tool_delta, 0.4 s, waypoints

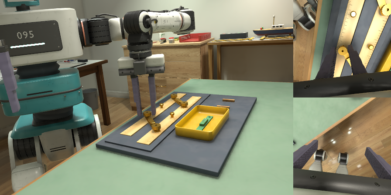R -346 137 446, 0 100 0, -96 0 -29, 128. L -26 261 700, 0 100 0, 99 0 -13, 32. Base. Camera 307, -3 30 95, 100 10 0

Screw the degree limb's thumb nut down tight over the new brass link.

R501500500 L500501494500500450500 B500500500
